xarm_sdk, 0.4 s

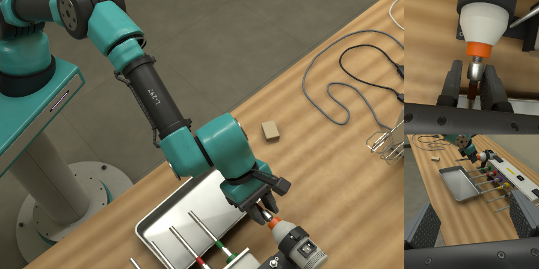R 486 -303 289, 74 64 -21, 68 -67 31, 94. L 883 20 93, 52 -16 -84, -33 -94 -2, 27. Camera 1069 -340 978, -37 43 -82, 85 51 -11
right.set_servo_cartesian([485.7, -303.3, 288.6, 124.1, -67.8, 99.1])
right.set_gripper_position(850)
left.set_servo_cartesian([883.1, 20.1, 93.2, -178.7, -32.8, -20.2])
left.set_gripper_position(243)

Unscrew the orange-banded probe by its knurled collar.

right.set_servo_cartesian([485.7, -303.4, 288.6, 124.1, -67.8, 99.1])
left.set_servo_cartesian([883.7, 20.1, 93.1, -152.0, -29.5, -34.3])
